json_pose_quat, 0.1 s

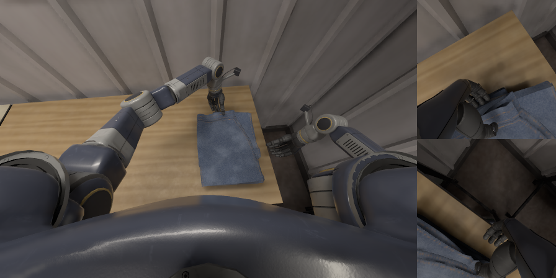R 328 -292 913, -8 84 -54, 5 -54 -84, 47, tips 15 16 124, 21 78 126, 4 78 126, -12 78 122, -27 80 109. L 522 -71 918, -60 -26 -76, -76 -11 64, 46, tips 15 -16 124, 21 -78 125, 4 -78 125, -12 -78 122, -27 -80 109. Base. Head 0 66. Camera 93 -2 1524, 41 0 -91, 0 -100 0
{"right": {"position": [0.328, -0.292, 0.913], "rotation": [0.478, -0.877, -0.042, 0.025], "gripper": 0.047, "thumb": [0.015, 0.016, 0.124], "index": [0.021, 0.078, 0.126], "middle": [0.004, 0.078, 0.126], "ring": [-0.012, 0.078, 0.122], "little": [-0.027, 0.080, 0.109]}, "left": {"position": [0.522, -0.071, 0.918], "rotation": [0.310, 0.728, -0.589, -0.162], "gripper": 0.046, "thumb": [0.015, -0.016, 0.124], "index": [0.021, -0.078, 0.125], "middle": [0.004, -0.078, 0.125], "ring": [-0.012, -0.078, 0.122], "little": [-0.027, -0.080, 0.109]}, "base": [0.000, 0.000, 0.000], "head": [0.001, 1.150]}

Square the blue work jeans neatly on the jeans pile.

{"right": {"thumb": [0.015, 0.015, 0.125], "ring": [-0.013, 0.078, 0.122], "little": [-0.028, 0.079, 0.110]}, "left": {"position": [0.514, -0.072, 0.919], "rotation": [0.310, 0.728, -0.589, -0.163], "index": [0.021, -0.077, 0.125], "middle": [0.004, -0.077, 0.125], "ring": [-0.012, -0.079, 0.122]}}
